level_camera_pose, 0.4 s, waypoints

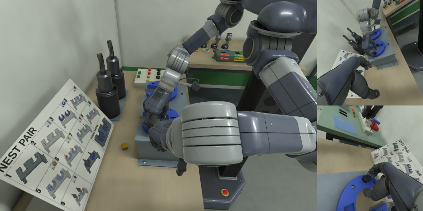R 11 485 477, 0 100 0, -67 0 -74, 38, tips 16 23 124, 26 77 126, 6 74 126, -10 40 66, -22 39 60. L 47 366 255, 0 100 0, 30 0 -95, 73, tips 14 -3 124, 24 -90 125, 6 -91 125, -10 -40 66, -21 -39 60. Base. Camera 656, 2 64 77, 100 -3 0
R503621369500600500433500426038t500500500i500500500m500500500r500500500l500500500 L512591314500600500530500405073t500500500i500500500m500500500r500500500l500500500 B500500500

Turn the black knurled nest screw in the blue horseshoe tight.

R505621360500600500433500426033i498494499m500497500 L511591314500600500530500405073i500499500 B500499499
